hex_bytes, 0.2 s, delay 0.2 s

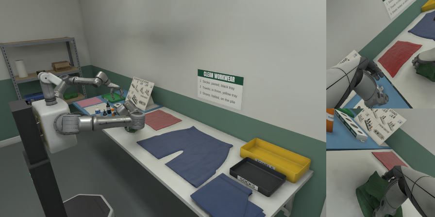R -320 836 1643, 1 100 1, 52 -1 85, 100, tips 9 -6 134, 25 109 136, 6 111 136, -12 108 132. L -450 619 1814, 0 100 0, -92 0 -40, 48, tips 13 -19 134, 25 -83 136, 7 -83 136, -11 -83 131. Base. Camera 851, -2 38 92, 100 6 0

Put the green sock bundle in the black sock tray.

8068027F580080080034F80780E7FF8008008008007F28008017F07FF800800800800800800896800800800800800800800800800800800800800800800
